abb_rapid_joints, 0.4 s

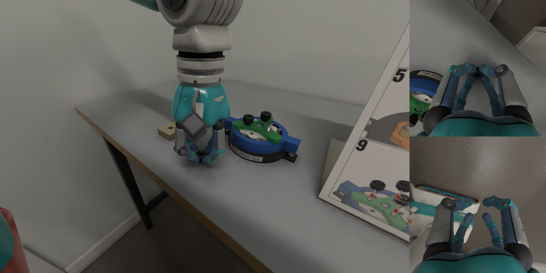R joints -12 52 -101 77 -40 -33 -25, -155 -410 451, -2 0 -100, -89 45 2, 30, tips 0 -22 123, 21 0 123, 0 22 123, -21 0 123. L joints 81 54 -89 132 -102 75 -98, 312 169 839, -1 1 -100, -97 23 1, 14, tips 0 13 123, 13 0 123, 0 -14 123, -15 0 123. Torso joints 406. Base. Head 34 34. Camera 150 50 1015, 68 47 -57, 56 -83 0
T_ROB_R: MoveAbsJ [-11.7,51.6,-100.8,76.6,-40.3,-33.3,-24.6], vmax, fine, tool0;
T_ROB_R: g_MoveTo 30.0;
T_ROB_R: Set_thumb [0.0,-21.9,123.3];
T_ROB_R: Set_index [21.1,0.0,122.9];
T_ROB_R: Set_middle [0.0,21.5,123.0];
T_ROB_R: Set_ring [-21.1,0.0,122.9];
T_ROB_L: MoveAbsJ [80.6,53.6,-88.8,131.7,-102.0,75.4,-97.6], vmax, fine, tool0;
T_ROB_L: g_MoveTo 14.3;
T_ROB_L: Set_thumb [0.0,13.2,122.9];
T_ROB_L: Set_index [13.3,0.0,123.2];
T_ROB_L: Set_middle [0.0,-14.5,123.3];
T_ROB_L: Set_ring [-14.6,0.0,122.6];
Set_torso [405.6];
Set_base [0.0,0.0,0.0];
Set_head [34.4,34.4];

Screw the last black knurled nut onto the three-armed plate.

T_ROB_R: Set_thumb [0.0,-22.0,123.3];
T_ROB_R: Set_index [21.4,0.0,123.3];
T_ROB_R: Set_middle [0.0,21.4,123.7];
T_ROB_R: Set_ring [-21.4,0.0,123.3];
T_ROB_L: MoveAbsJ [87.3,55.8,-82.3,132.6,-90.6,79.3,-92.9], vmax, fine, tool0;
T_ROB_L: g_MoveTo 0.5;
T_ROB_L: Set_thumb [0.0,4.1,117.9];
T_ROB_L: Set_index [-0.8,0.0,116.2];
T_ROB_L: Set_middle [0.0,-0.4,116.3];
T_ROB_L: Set_ring [-3.3,0.0,116.7];
Set_head [34.3,34.4];
